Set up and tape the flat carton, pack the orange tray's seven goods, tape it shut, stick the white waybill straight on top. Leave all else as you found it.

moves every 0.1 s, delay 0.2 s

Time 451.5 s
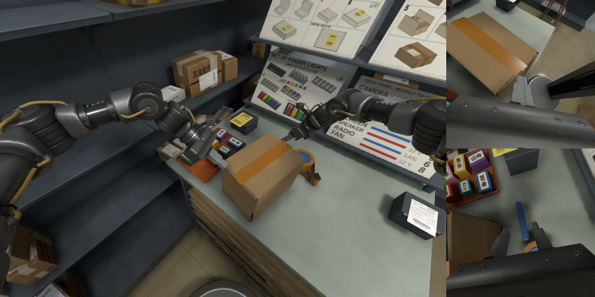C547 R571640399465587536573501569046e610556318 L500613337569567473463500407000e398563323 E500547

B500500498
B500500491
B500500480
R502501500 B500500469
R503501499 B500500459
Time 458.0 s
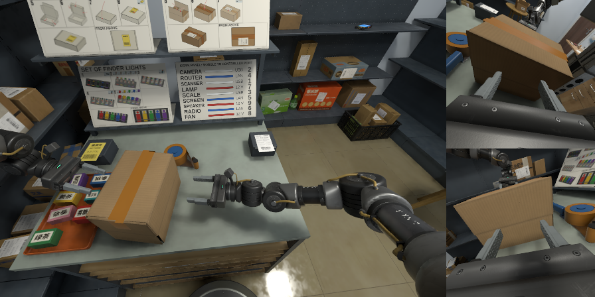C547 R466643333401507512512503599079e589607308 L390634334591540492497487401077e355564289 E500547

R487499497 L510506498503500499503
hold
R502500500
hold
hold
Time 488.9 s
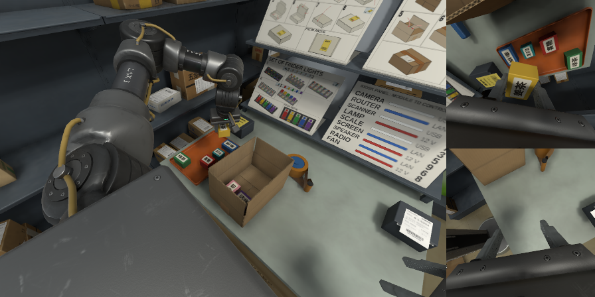C546 R592617269475585547588500547079e639545184 L503621396498594534400500492048e449533375 E549546

L546480458500532500500
L548488456500533500500
L549495454499534500500
L548504454499534500500
L545513457499532500500
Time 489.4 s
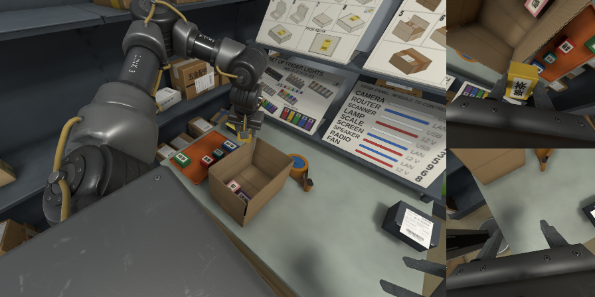C546 R592617269475585547588500547079e639545184 L525612374515594531411500546048e462525374 E549546

L533530468500523500500
L520545481500514499500
L508557493500506499500
L501562498
L498564501
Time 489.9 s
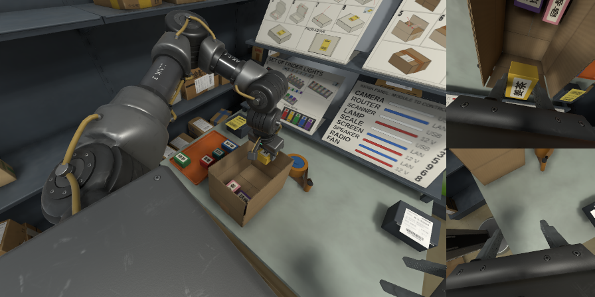C546 R592617269475585547588500547079e639545184 L540629360525594523433500574048e476536375 E549546

L498563501e506544501
L499562501e507541499
L499557500
L498544500
L498531501500500500510
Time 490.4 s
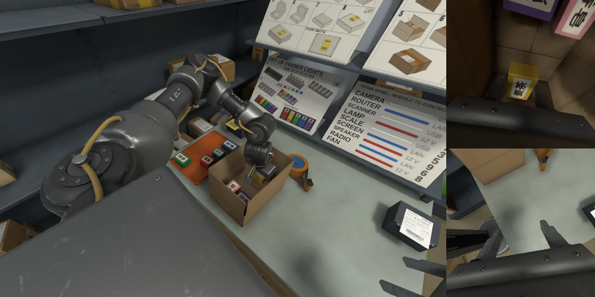C546 R592617269475585547588500547079e639545184 L540659360525594523433500574048e481558375 E549546

L499516502
hold
hold
hold
hold
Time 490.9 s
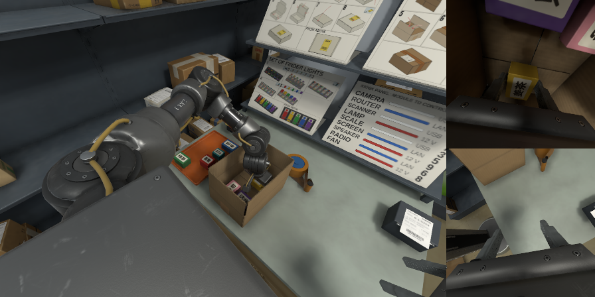C546 R592617269475585547588500547079e639545184 L540668360525594523433500574058e481564374 E549546

L499500500
hold
hold
hold
L500474500
L500448500
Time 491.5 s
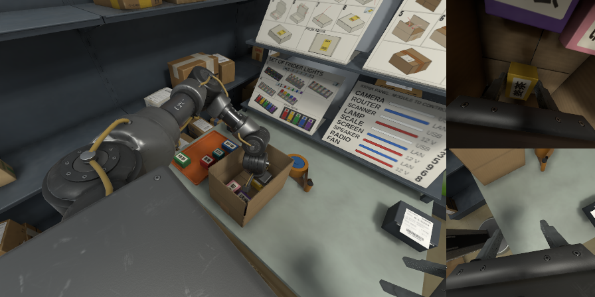C546 R592617269475585547588500547079e639545184 L539668360525594523433500574058e481564374 E549546

L501433500e494453504
L500433499e494451501
L500433500e492449499
L500434502
L498438510499499501500
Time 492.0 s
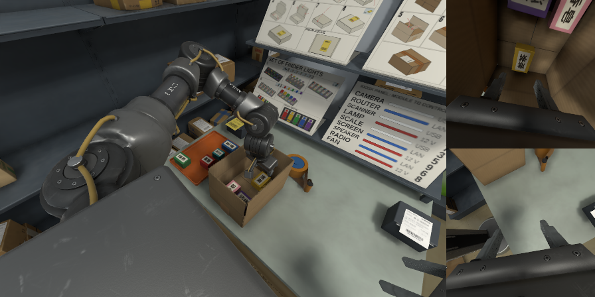C546 R592617269475585547588500547079e639546184 L539639361526594523433500574058e477544375 E549546

L493447520498499502503
L485460536497498503500
L476474548495498505504
L467487554494497506500e462496501
L460496552493497506500e465500500
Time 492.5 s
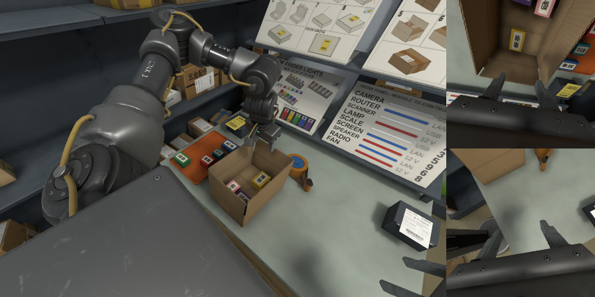C546 R592617269475585547588500547079e639545184 L534615373521596520431500573062e464530375 E549546

L453507544494496506500
L448518534494496507504
L446528523494497507500
L446536514494497506500
L448541505495497505500
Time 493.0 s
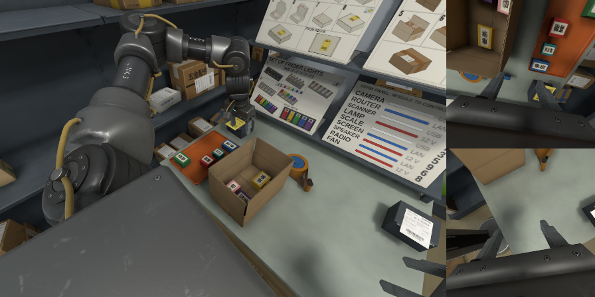C546 R592617269475585547588500547079e639545184 L511620394510599509427501569066e447534375 E549546

L449544499496497505500
L451546493496498505500
L455548490496498504503
L466551490e483528497
Re500498500 L477552492499499502500e492530498
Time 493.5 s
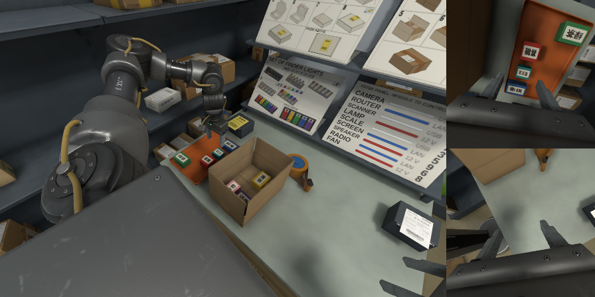C546 R592617269475585547588500547079e639545184 L486642393501600501425500566066e434546374 E549546

L488535495
L496514498
L501500500500500499500
hold
hold
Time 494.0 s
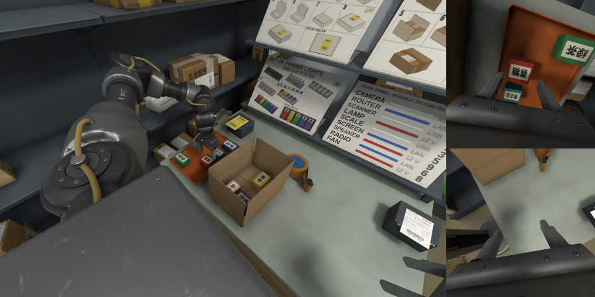C546 R592617269475585547588500547079e639545183 L480657391500600500424500565069e432554373 E549546

hold
hold
hold
L501511499
L502523499500501500500
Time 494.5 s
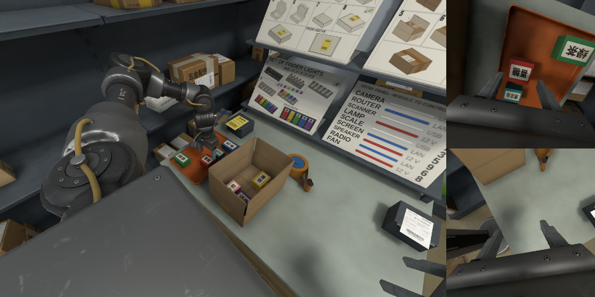C546 R592617269475585547588500547079e639545183 L480657391500600500424500565069e431554373 E549546

L501531499
L501528500
L500518500
hold
hold
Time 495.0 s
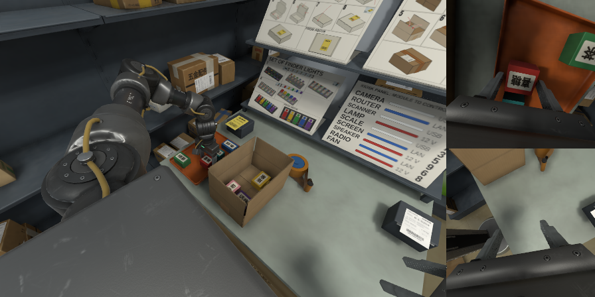C546 R592617268475585547588500547079e639545183 L481669390500600500425500566069e436560374 E549546

L500499499500500500473
L500500500
hold
hold
hold
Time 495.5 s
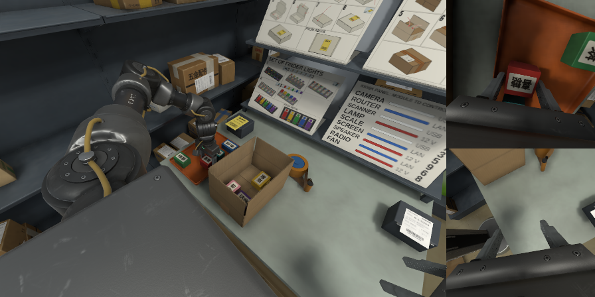C546 R592617269475585547588500547079e639545184 L481669391500600500425500566054e436560374 E549546

hold
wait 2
L500480500
L502461501500501500500
L510449504501505499500
L518449507501511499500e501477501
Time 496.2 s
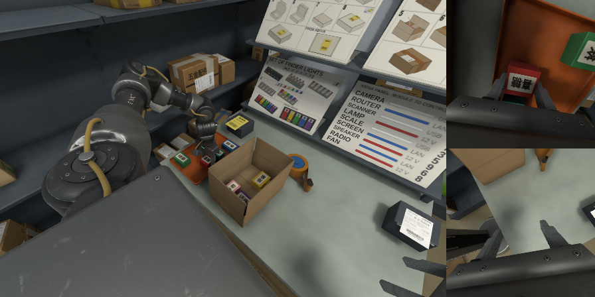C546 R592617268475585547588500547079e639545183 L480667390500600500425500566053e435559374 E549546

L528449512501517498500e511475503
L535451514501522498500
L538453512502526498500
L540452508503529498500
L541453503504532498500
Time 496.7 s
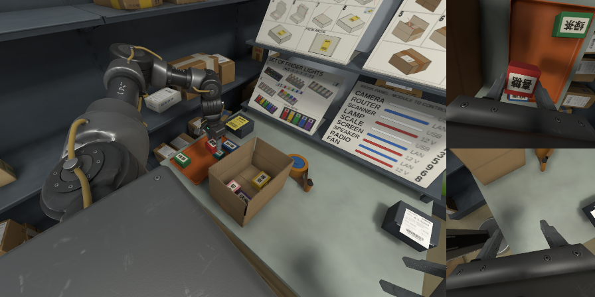C546 R592617269475585547588500547079e639545184 L492639395504600501444501583053e438546375 E549546

L544454498505535498500
L545459490507540499500
L545465481508544499500e527474498
L542476468509547501500
L536487458510547502500
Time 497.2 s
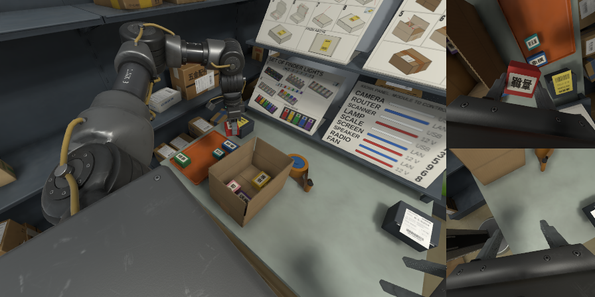C546 R592617269475585547588500547079e639545184 L514617394509599507503493600053e452534375 E549546

L528502450510543503500
L520515450508536503500
L511533463502524505500
L504547479496512506500e526520502
L499558491491504508500
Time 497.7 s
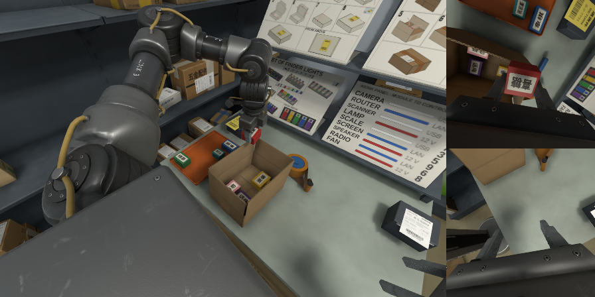C546 R592617269475585547588500547079e639545184 L529616373512598515568480571053e465531375 E549546

L497561496490501508500
L497562498492500506500
L498560498495500503500
L499558499
L499554500
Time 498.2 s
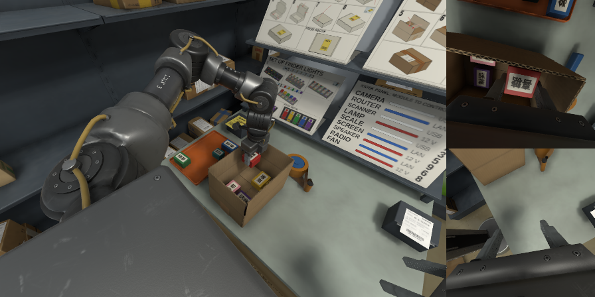C546 R592617268475585547588500547079e639545183 L528646368501600501574499567053e476548376 E549546

L499541500500500500500
L500528500500500500510
L500514500
hold
L500500500
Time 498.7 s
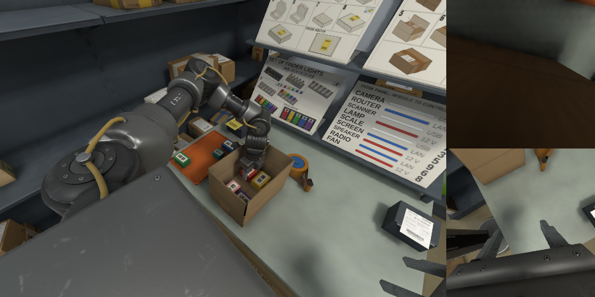C546 R592617268475585547588500547079e639545183 L528667368500600499574501567062e480561374 E549546

hold
hold
hold
L500475500e498480502
L500450500
L501435500501500499500
